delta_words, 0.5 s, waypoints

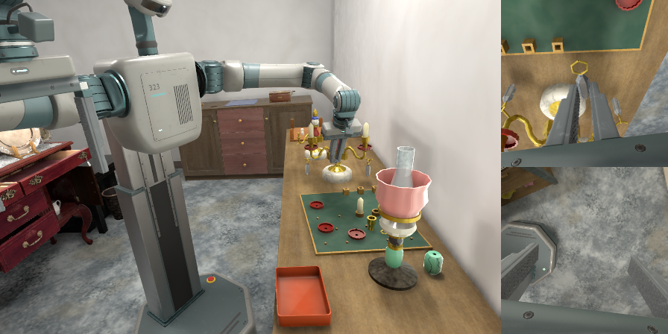R -298 153 391, 0 100 0, -61 0 -79, 128. L 291 426 1083, -3 92 39, -100 1 -10, 15. Base. Camera 594, -3 37 93, 100 9 0

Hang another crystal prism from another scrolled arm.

R up 1 away 1 tipaway 0 L left 26 up 144 away 152 tipnear 15 ccw 25 tipright 5 close 15 B500500500
